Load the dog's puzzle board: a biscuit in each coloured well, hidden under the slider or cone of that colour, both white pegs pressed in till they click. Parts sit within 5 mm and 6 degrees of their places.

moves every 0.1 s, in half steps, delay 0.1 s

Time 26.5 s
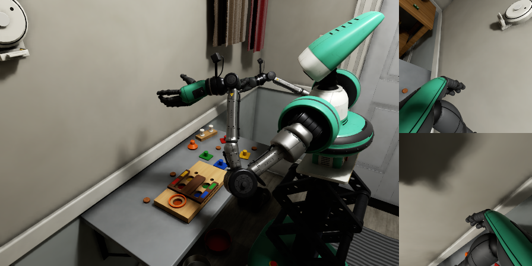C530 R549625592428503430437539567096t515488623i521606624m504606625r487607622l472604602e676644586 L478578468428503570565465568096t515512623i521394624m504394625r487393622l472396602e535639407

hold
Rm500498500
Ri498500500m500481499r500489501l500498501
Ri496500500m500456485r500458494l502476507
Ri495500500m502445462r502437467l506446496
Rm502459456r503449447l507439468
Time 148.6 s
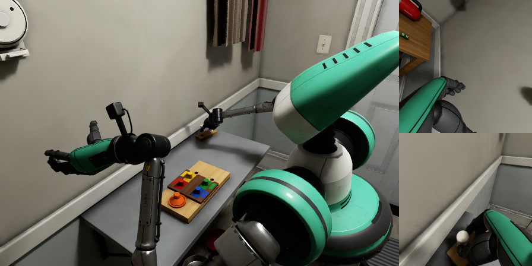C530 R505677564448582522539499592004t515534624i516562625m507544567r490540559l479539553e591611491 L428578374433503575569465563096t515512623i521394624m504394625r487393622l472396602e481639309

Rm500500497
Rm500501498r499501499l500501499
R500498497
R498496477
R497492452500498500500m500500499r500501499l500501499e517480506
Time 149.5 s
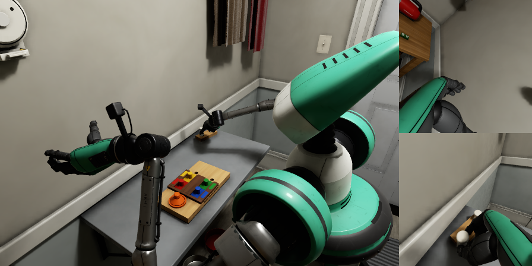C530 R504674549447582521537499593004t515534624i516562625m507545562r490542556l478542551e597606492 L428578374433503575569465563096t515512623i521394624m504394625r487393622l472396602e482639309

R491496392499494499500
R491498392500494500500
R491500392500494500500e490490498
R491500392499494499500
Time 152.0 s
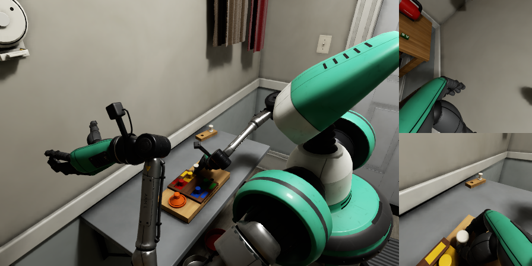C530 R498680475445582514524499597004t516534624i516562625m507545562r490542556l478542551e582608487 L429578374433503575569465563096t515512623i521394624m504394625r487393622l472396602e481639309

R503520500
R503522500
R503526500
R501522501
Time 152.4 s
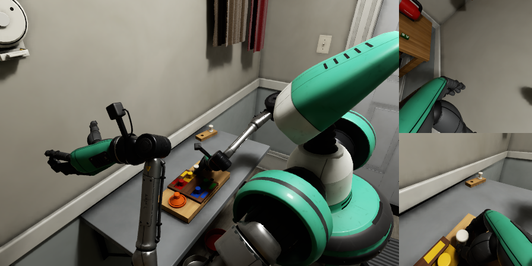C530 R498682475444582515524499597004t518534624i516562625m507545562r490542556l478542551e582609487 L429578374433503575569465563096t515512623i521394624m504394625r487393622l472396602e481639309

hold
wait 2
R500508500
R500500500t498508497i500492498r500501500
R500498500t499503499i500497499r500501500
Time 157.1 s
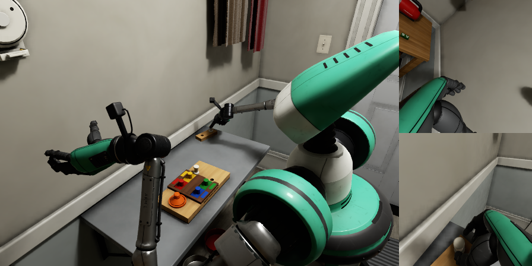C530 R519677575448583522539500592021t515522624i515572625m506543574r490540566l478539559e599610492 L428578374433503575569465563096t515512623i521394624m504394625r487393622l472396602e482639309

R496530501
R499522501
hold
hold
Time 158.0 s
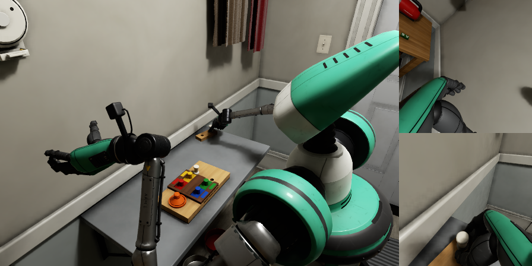C530 R518683575448583522539500592016t515525624i516570625m506543574r490540566l478539559e595614491 L428578374433503575569465563096t515512623i521394624m504394625r487393622l472396602e482639309

Rt499504500i499497500
Rt499504500i499497500
Rt500504500i500496500
Rt500504500i500496500
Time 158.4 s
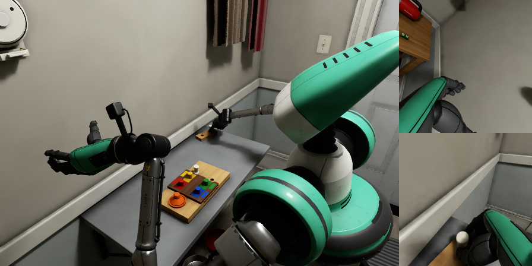C530 R518683575448583522539500592010t515530624i515567625m506543574r490540566l478539559e595614491 L428578374433503575569465563096t515512623i521394624m504394625r487393622l472396602e482639309

Rt500505500i500496500
Rt500505500i500496500
Rt500501500i500499500
Rt501505498i501496499m500500499
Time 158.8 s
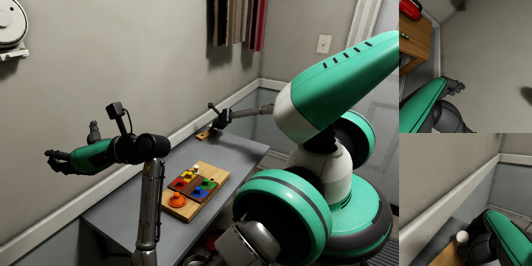C530 R518683575448583522539500592005t515533625i515564626m506543574r490540566l478539559e595614491 L428578374433503575569465563096t515512623i521394624m504394625r487393622l472396602e482639309

Rt501509496i501492497m500500497r500500497l501500498
Rt501512496i502489497
R500492500m500500497r500500497l501500497
R500478500m500500497r500500497
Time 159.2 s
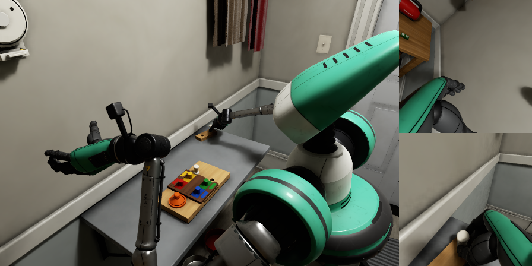C530 R518684576448583522539500592004t515534624i515562625m506543572r490540564l479540558e595614491 L428578374433503575569465563096t515512623i521394624m504394625r487393622l472396602e482639309

R500466500i501490497m500500497l500500498
R500462500t501510497m500500497r500500497l500500498e507474505
R499472499e506478503
R500484500m500500497r500500497l500501498
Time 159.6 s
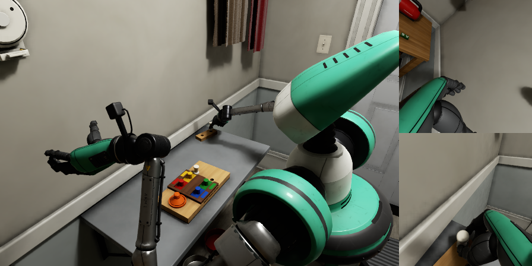C530 R518678576448583522539500592004t515535624i516562625m506544568r490540561l479540555e596611492 L428578374433503575569465563096t515512623i521394624m504394625r487393622l472396602e482639309

hold
Rm500500497r500501498l500501498
hold
R499498487
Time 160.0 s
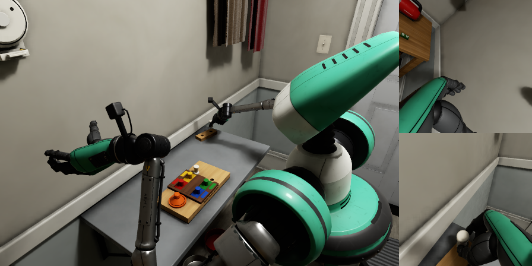C530 R518676576448583522539500592004t515535624i515562625m506544565r490541558l479541553e597609492 L428578374434503575569465563096t515512623i521394624m504394625r487393622l472396602e481639309

R500496465500498500500m500501498r499501499l500501499
R499492439
R498490415500496500500
R498490399500496500500m500501500r500501499
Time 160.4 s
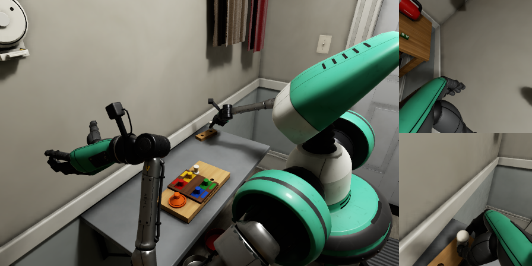C530 R517675571448583522538500592004t515535624i515562625m506544563r490542557l478541552e601607493 L428578374434503575569465563096t515512623i521394624m504394625r487393622l472396602e481639309

R499492392500496500500
R498494391499494499500
R495494391499494499500
R495496391500494500500
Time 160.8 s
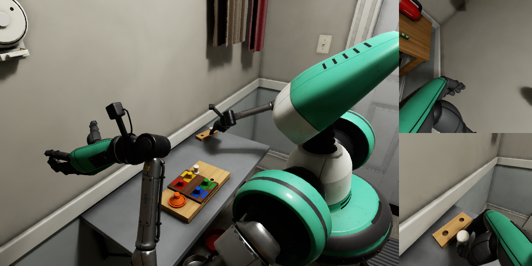C530 R517673547448583521535499594004t515535624i515562625m507545563r490542556l478542551e611604494 L428578374434503575569465563096t515512623i521394624m504394625r487393622l472396602e481639309

R497498389
R498500391500496500500e500492500
R498500391499494499500
R495500391499494499500
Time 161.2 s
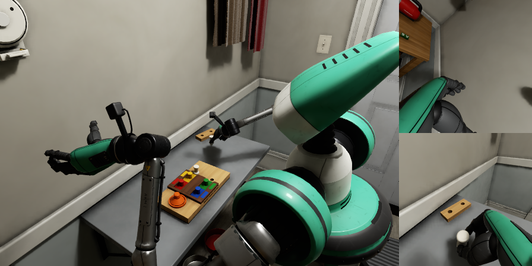C530 R517673524447582519533499595004t515535624i515562625m507545563r490542556l478542551e613603494 L429578374433503575569465563096t515512623i521394624m504394625r487393622l472396602e481639309

R497500389499496499500
R497502389499496499500
R498502391500494500500
R497502389
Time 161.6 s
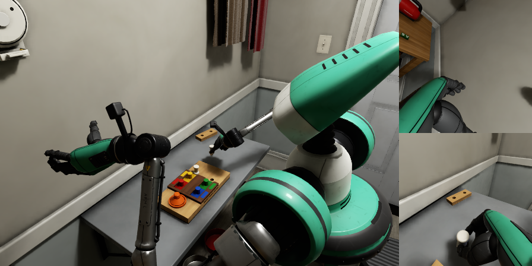C530 R516673504447583518530499595004t515535624i515562625m507545563r490542556l478542551e609603494 L428578374433503575569465563096t515512623i521394624m504394625r487393622l472396602e481639309

R497504389500496500500e442502493
R498508394499496499500
R498512399499494499500
R498518415
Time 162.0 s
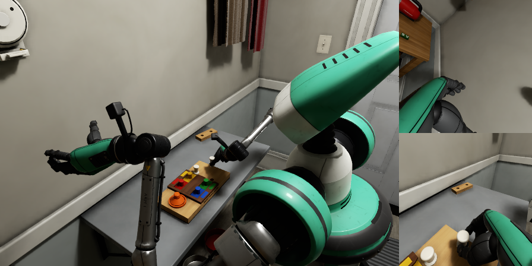C530 R516673480446583516526499596004t515535624i515562625m507545563r490542556l478542551e597604492 L428578374433503575569465563096t515512623i521394624m504394625r487393622l472396602e481639309

R497516440
R499512466500498500500
R501504486
hold
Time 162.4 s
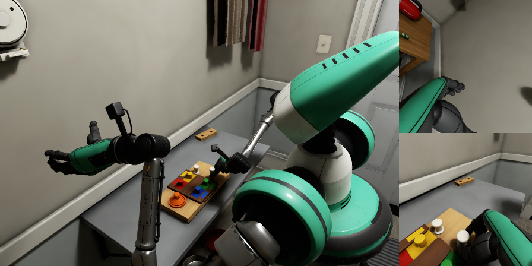C530 R515677464446583515524499597004t515535624i515562625m507545563r490542556l478542551e588608489 L428578374433503575569465563096t515512623i521394624m504394625r487393622l472396602e481639309

hold
R500500500
R499502499
R499506499
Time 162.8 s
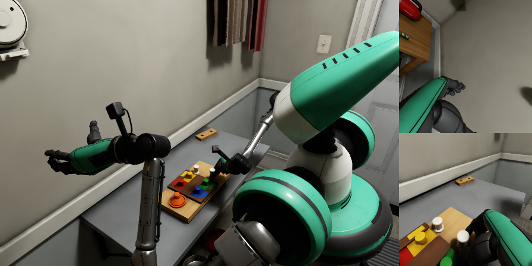C530 R515677464446583514524499597004t515535624i515562625m507545563r490542556l478542551e588608489 L428578374433503575569465563096t515512623i521394624m504394625r487393622l472396602e481639309

R497508500
R500510500
R500510500
R500510500
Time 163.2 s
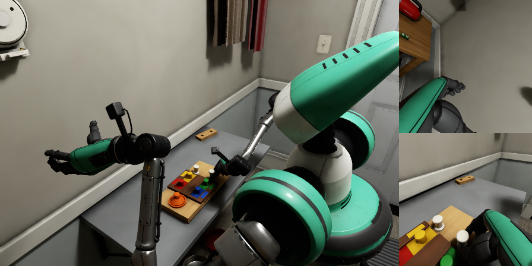C530 R515679463446583514524499597004t515535624i515562625m507545563r490542556l478542551e587609489 L428578374433503575569465563096t515512623i521394624m504394625r487393622l472396602e481639309

R500512500
R501514499
R501516499
R503516500
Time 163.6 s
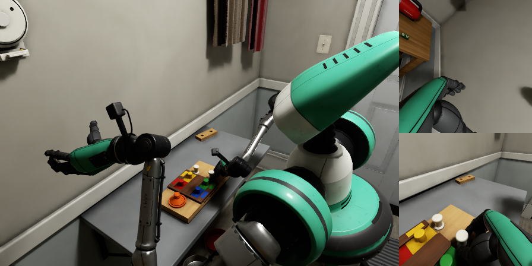C530 R515680464445583515524499597004t516535624i516563625m507545563r490542556l478542551e587610489 L429578374433503575569465563096t515512623i521394624m504394625r487393622l472396602e481639309

R504518499
R504520499t498509497i501489496
R501524499
R501526499
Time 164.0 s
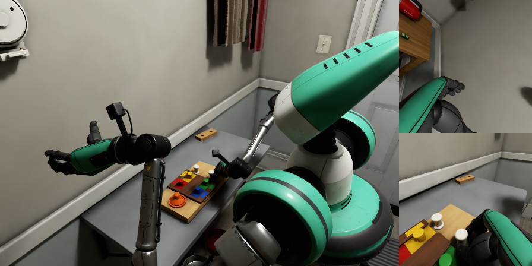C530 R515681464445582515524498597004t518535624i516563625m507545563r490542556l478542551e587610489 L429578374433503575569465563096t515512623i521394624m504394625r487393622l472396602e481639309

R504526499t498510497i501490497
hold
hold
R500508500
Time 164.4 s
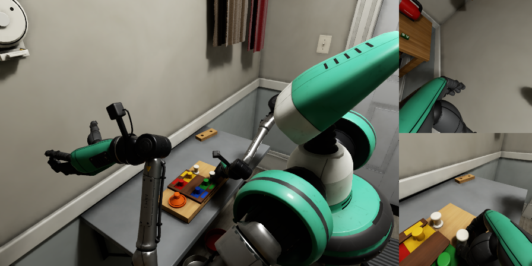C530 R515682463445582515524498597004t519535624i516562624m507545563r490542556l478542551e586611489 L429578374433503575569465563096t515512623i521394624m504394625r487393622l472396602e482639309

R500500500t498507498i501492498
R500498500t499503499i500497499
Rt501500500i500501500
Rt501499500i500501500
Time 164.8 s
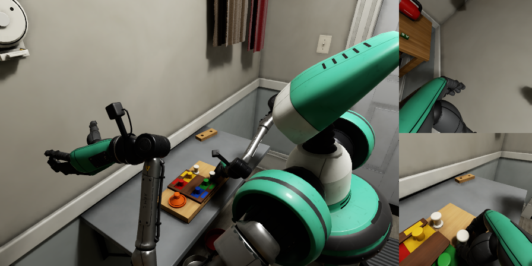C530 R515682463446583514524499597005t518534624i515563624m507545563r490542556l478542551e587610489 L428578374434503575569465563096t515512623i521394624m504394625r487393622l472396602e481639309

Rt501498500i500502500
Rt500497500i500502500
Rt500497500i500503500
Rt500496500
R499496499t500495500
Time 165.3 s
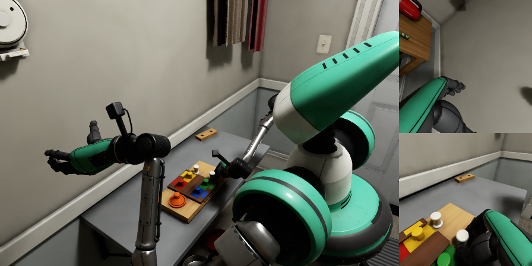C530 R516682463446583514524499597007t518533623i515566625m507545563r490542556l478542551e587610489 L428578374433503575569465563096t515512623i521394624m504394625r487393622l472396602e481639309

R499476499t499485501i500508501m500499505r500498503l500500502
R500452500t498476501i500514501m500499506r500498506l501498505
R501426501500502500500t498477500i500517500m500500506r500498506l500499503
R501408504500504500500t498489500i500510500m500500506r500500503l501498505e515442505
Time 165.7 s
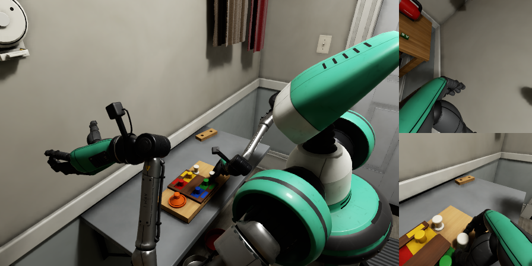C530 R515677463446583514524499597025t517520624i515574625m507544567r490541559l478541553e588608489 L428578374433503575569465563096t515512623i521394624m504394625r487393622l472396602e481639309

R507412529500506500500m500499505r500500502l500499504e528430504
R514428557499510501500r500500502l501499503e555444510
R520450582499510501500m500500502r500500502l500500502
R524466595500510503500r500500502
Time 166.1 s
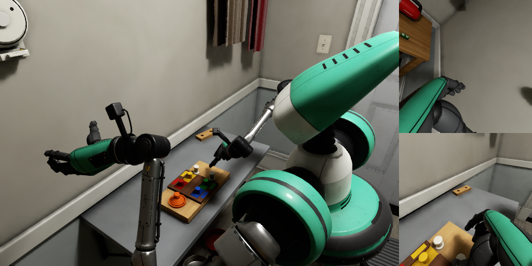C530 R517659469446583516528499596041t515509624i515584625m507543573r490540563l478539558e595596491 L428578374434503575569465563096t515512623i521394624m504394625r487393622l472396602e481639309

R525476596500510503500r500500502
R523478590500510503500
R518484570500508500500
R512490549
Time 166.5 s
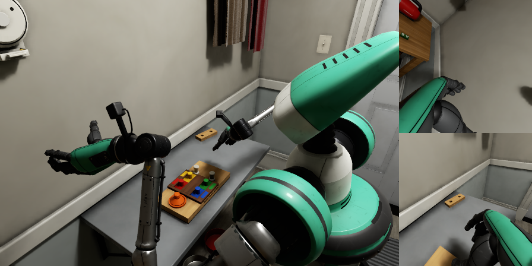C530 R522653489446582519535501594041t515509624i515584625m507544574r490540566l478539559e612595493 L429578374434503575569465563096t515512623i521394624m504394625r487393622l472396602e481639309

R506494524
hold
hold
hold
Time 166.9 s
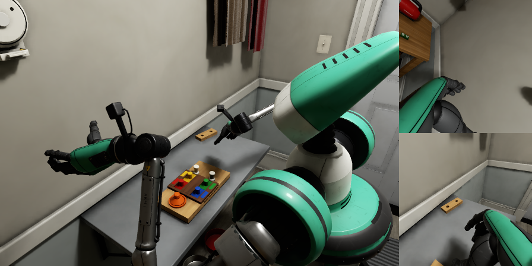C530 R523652496447582520536501593041t515509624i515584625m507544574r490540566l478539560e617595493 L428578374434503575569465563096t515512623i521394624m504394625r487393622l472396602e481639309

hold
hold
hold
hold
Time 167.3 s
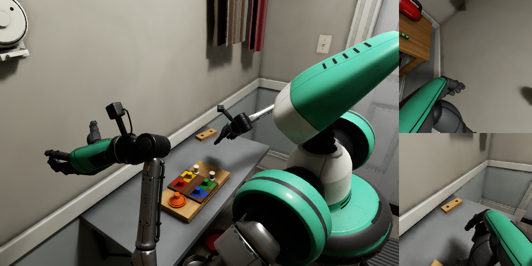C530 R523652496447582521536500593041t515509624i515584625m507544574r490540566l478539560e616595493 L428578374433503575569465563096t515512623i521394624m504394625r487393622l472396602e481639309

hold
hold
hold
hold
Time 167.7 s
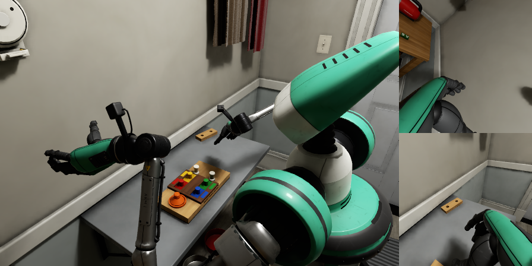C530 R523652496447582521536500593041t515509624i515584625m507544574r490540566l478539560e616595493 L428578374433503575569465563096t515512623i521394624m504394625r487393622l472396602e481639309

done
